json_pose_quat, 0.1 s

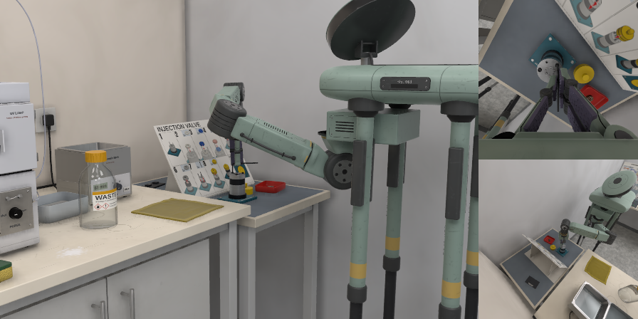R 679 -133 140, -3 -3 -100, 67 -75 0, 3. Base. Camera -437 1523 477, 55 -82 -16, -83 -56 0
{"arm": {"position": [0.679, -0.133, 0.140], "rotation": [0.008, 0.934, 0.356, -0.021], "gripper": 0.003}, "base": [0.000, 0.000, 0.000]}

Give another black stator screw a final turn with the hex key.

{"arm": {"position": [0.674, -0.128, 0.140], "rotation": [0.004, 0.985, 0.171, -0.022], "gripper": 0.000}}
